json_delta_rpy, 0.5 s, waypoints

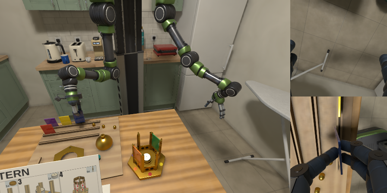R 329 -496 963, -4 -1 -100, -99 14 4, 0, tips 0 -7 145, 12 8 146, -12 7 146. L 567 399 839, 0 0 -100, -100 0 0, 126, tips 0 75 145, 12 -74 147, -12 -74 147. Base. Camera 1056 -428 1484, -75 38 -54, 45 89 1

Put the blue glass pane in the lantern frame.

{"right": {"position": {"x": 62.1, "y": 23.2, "z": 41.0}, "rotation": {"roll": -30.0, "pitch": 3.0, "yaw": 52.5}, "thumb": {"thumb_x": 0.0, "thumb_y": 14.7, "thumb_z": -7.0}, "index": {"index_x": 0.0, "index_y": -10.7, "index_z": -5.2}, "middle": {"middle_x": 0.0, "middle_y": -12.6, "middle_z": -5.5}}, "left": {"position": {"x": 0.2, "y": 0.1, "z": -0.1}}, "base": {"forward": 0.0, "left": 0.1, "turn_left": 0.0}}
